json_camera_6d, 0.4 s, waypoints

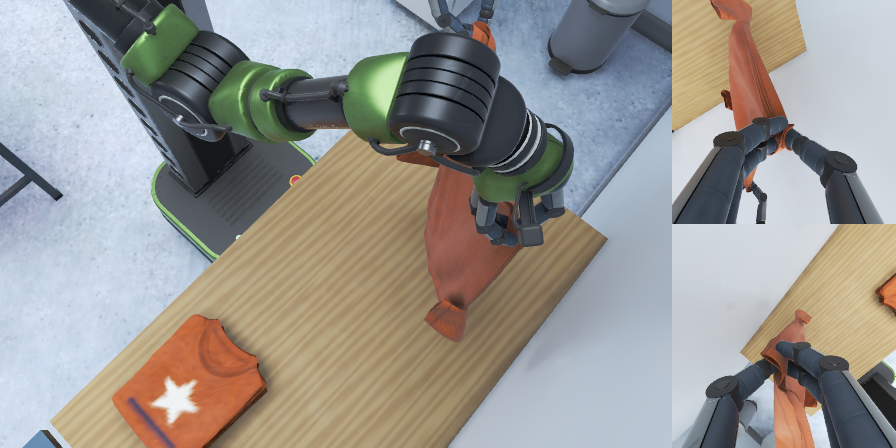R 195 4 598, 18 50 84, -98 12 15, 0, tips 0 -8 145, 12 0 146, -12 3 146. L 184 -256 696, 49 68 54, 87 -43 -25, 0, tips 0 4 145, 12 -5 147, -12 -7 148. Base. Camera 1102, 1 -35 -94
{"right": {"position": [0.195, 0.004, 0.598], "rotation": [0.024, 0.856, -0.516, -0.982, 0.116, 0.146], "gripper": 0.000, "thumb": [0.000, -0.008, 0.145], "index": [0.012, 0.000, 0.146], "middle": [-0.012, 0.003, 0.146]}, "left": {"position": [0.184, -0.256, 0.696], "rotation": [-0.067, -0.591, 0.804, 0.868, -0.432, -0.245], "gripper": 0.000, "thumb": [0.000, 0.004, 0.145], "index": [0.012, -0.005, 0.147], "middle": [-0.012, -0.007, 0.148]}, "base": [0.000, 0.000, 0.000]}

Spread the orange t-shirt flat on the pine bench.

{"right": {"position": [0.195, 0.004, 0.598], "rotation": [0.025, 0.857, -0.515, -0.983, 0.116, 0.145], "gripper": 0.000, "thumb": [0.000, 0.025, 0.123], "index": [0.012, -0.026, 0.130], "middle": [-0.012, -0.023, 0.131]}, "left": {"position": [0.185, -0.256, 0.696], "rotation": [-0.066, -0.591, 0.804, 0.868, -0.431, -0.246], "gripper": 0.000, "thumb": [0.000, -0.029, 0.121], "index": [0.012, 0.022, 0.131], "middle": [-0.012, 0.022, 0.131]}, "base": [0.000, 0.000, 0.000]}
